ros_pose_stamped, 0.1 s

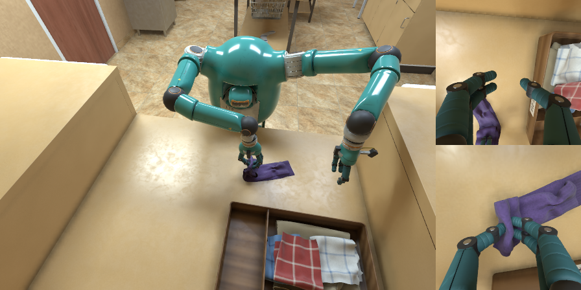R 430 102 59, 0 11 -99, 0 99 11, 5, tips 0 -11 144, 12 10 146, -12 10 145. L 491 419 162, 12 7 -99, 99 -1 12, 39, tips 0 29 146, 12 -28 147, -12 -28 147. Base. Camera 1010 120 878, -62 -17 -77, -22 98 -5
right_pose: {position: {x: 0.4303, y: 0.1015, z: 0.0589}, orientation: {x: 0.002, y: -0.998, z: -0.056, w: 0.002}}
right_gripper: {position: 0.0047}
right_thumb: {thumb_x: 0.0000, thumb_y: -0.0113, thumb_z: 0.1438}
right_index: {index_x: 0.0115, index_y: 0.0105, index_z: 0.1455}
right_middle: {middle_x: -0.0115, middle_y: 0.0104, middle_z: 0.1453}
left_pose: {position: {x: 0.4913, y: 0.4185, z: 0.1619}, orientation: {x: 0.706, y: 0.705, z: 0.069, w: 0.019}}
left_gripper: {position: 0.0393}
left_thumb: {thumb_x: 0.0000, thumb_y: 0.0287, thumb_z: 0.1456}
left_index: {index_x: 0.0115, index_y: -0.0278, index_z: 0.1467}
left_middle: {middle_x: -0.0115, middle_y: -0.0276, middle_z: 0.1469}
base: {forward: 0.0000, left: 0.0000, turn_left: 0.000}

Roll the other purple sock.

right_pose: {position: {x: 0.4291, y: 0.1090, z: 0.0606}, orientation: {x: 0.033, y: -0.999, z: 0.001, w: -0.003}}
right_gripper: {position: 0.0000}
right_thumb: {thumb_x: 0.0000, thumb_y: 0.0066, thumb_z: 0.1345}
right_index: {index_x: 0.0115, index_y: -0.0042, index_z: 0.1389}
right_middle: {middle_x: -0.0115, middle_y: -0.0037, middle_z: 0.1388}
left_pose: {position: {x: 0.4913, y: 0.4185, z: 0.1620}, orientation: {x: 0.706, y: 0.705, z: 0.069, w: 0.020}}
left_gripper: {position: 0.0396}
left_thumb: {thumb_x: 0.0000, thumb_y: 0.0282, thumb_z: 0.1455}
left_index: {index_x: 0.0115, index_y: -0.0282, index_z: 0.1467}
left_middle: {middle_x: -0.0115, middle_y: -0.0270, middle_z: 0.1469}
base: {forward: -0.0001, left: 0.0000, turn_left: 0.000}
